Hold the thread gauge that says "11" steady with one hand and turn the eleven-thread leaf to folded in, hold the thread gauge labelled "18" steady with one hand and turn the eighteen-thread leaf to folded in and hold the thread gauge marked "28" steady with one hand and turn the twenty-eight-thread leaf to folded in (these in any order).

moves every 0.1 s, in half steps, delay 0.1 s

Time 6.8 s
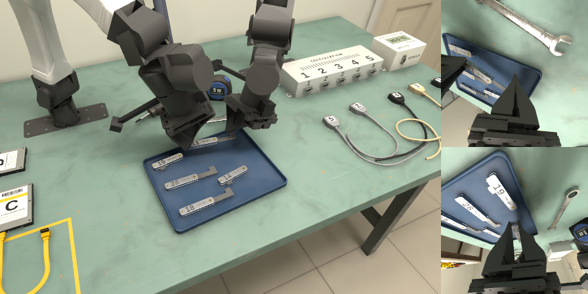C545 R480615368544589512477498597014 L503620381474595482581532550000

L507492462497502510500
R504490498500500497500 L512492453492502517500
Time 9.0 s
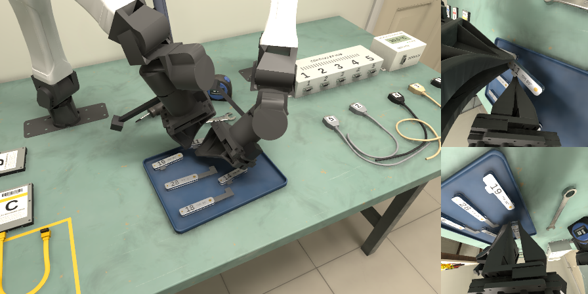C545 R480615369543589514476496597014 L484619363432571480558568545000

L504488511
R506502492 L524488501503502505500
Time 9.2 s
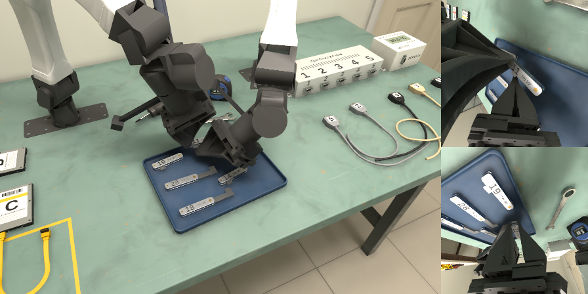C545 R480615370543589514476496597014 L485619363432571480558568545000

R502516491497500500500 L551472494500500497500
R496534492 L570456486494498485500
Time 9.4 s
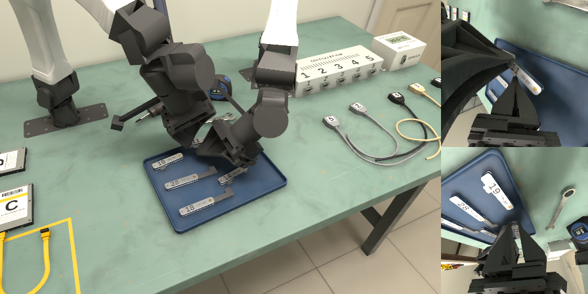C545 R480615369543589514476496597014 L487619363432571481558568546000

R491546493499500502500 L571444485490496474500
R488548493 L560444489488496467500
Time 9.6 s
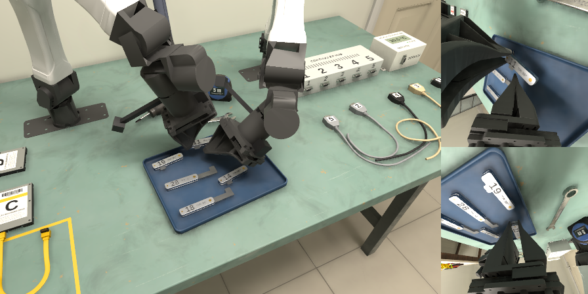C545 R480617369544589514476497597014 L493617363435574481560565546000

R493540492 L540454498490496471500
R499530494 L527466501493498479500
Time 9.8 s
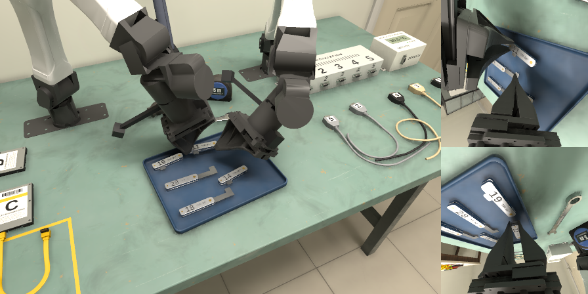C545 R479621369543589514476496597014 L497613362443579478566560545000

hold
R498512496 L508484496495500493500
